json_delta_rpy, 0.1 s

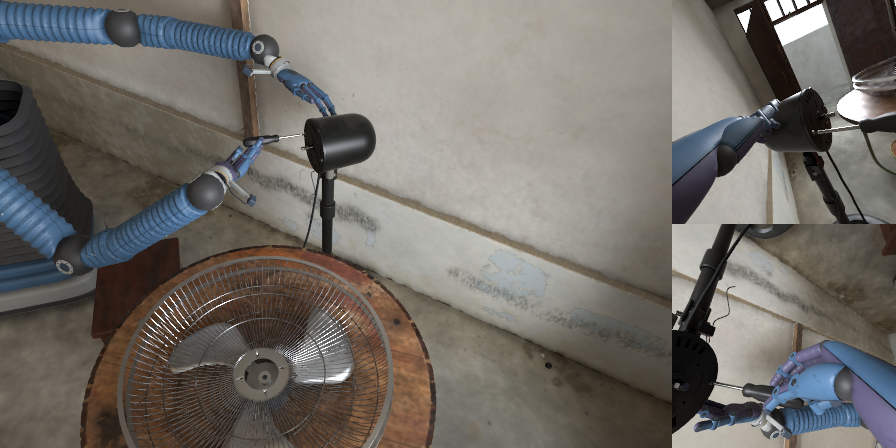R 896 -443 830, 75 57 34, -12 61 -78, 19, tips 14 25 144, 23 57 142, 6 61 142, -9 36 58. L 1039 -349 819, 4 -54 -84, -68 60 -41, 6, tips 62 -120 84, 26 -136 133, 1 -146 137, -19 -135 133. Camera 765 -1476 1616, 23 65 -73, 96 -29 5

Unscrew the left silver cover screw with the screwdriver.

{"right": {"position": {"x": 0.5, "y": -0.7, "z": 0.8}, "rotation": {"roll": -3.5, "pitch": -0.3, "yaw": 0.0}, "grip": 0.03}}
